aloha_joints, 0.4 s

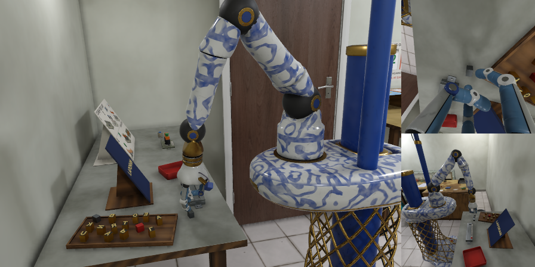R joints -23 38 -22 130 14 14 1, 410 -25 54, 3 -17 -98, 99 -16 6, 35, tips 0 28 103, 21 12 146, -21 12 147. Torso joints 592. Base. Camera 536 836 523, -18 -95 -27, -98 20 -5
[-0.399, 0.658, -0.387, 2.269, 0.251, 0.240, 0.013, 0.25, 0.000, 0.028, 0.103, 0.021, 0.012, 0.146, -0.021, 0.012, 0.147, 0.592, 0.000, 0.000, 0.000]

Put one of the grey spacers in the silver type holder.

[0.017, 0.616, -0.085, 2.229, 0.137, 0.302, -0.412, 0.25, 0.000, 0.029, 0.102, 0.021, 0.012, 0.146, -0.021, 0.012, 0.147, 0.592, 0.000, 0.000, 0.000]
